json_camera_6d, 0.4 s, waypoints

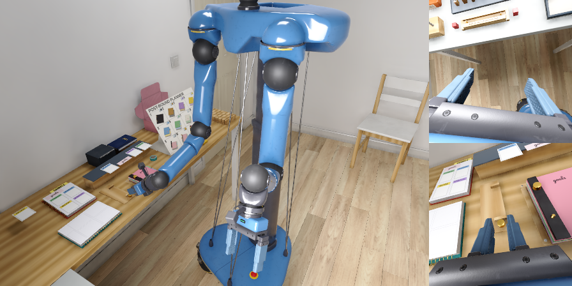R -383 219 1355, -69 28 66, 56 -38 74, 26. L 80 314 787, -13 99 9, -64 -15 75, 94. Base. Camera 919, -4 -86 -51
{"right": {"position": [-0.383, 0.219, 1.355], "rotation": [-0.461, -0.881, -0.103, 0.556, -0.377, 0.741], "gripper": 0.026}, "left": {"position": [0.080, 0.314, 0.787], "rotation": [-0.756, -0.042, -0.653, -0.641, -0.149, 0.753], "gripper": 0.094}, "base": [0.000, 0.000, 0.000]}

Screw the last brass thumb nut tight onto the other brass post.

{"right": {"position": [-0.382, 0.232, 1.358], "rotation": [-0.534, -0.827, -0.175, 0.478, -0.467, 0.744], "gripper": 0.026}, "left": {"position": [0.080, 0.314, 0.787], "rotation": [-0.756, -0.042, -0.653, -0.641, -0.149, 0.753], "gripper": 0.094}, "base": [0.000, 0.000, 0.000]}
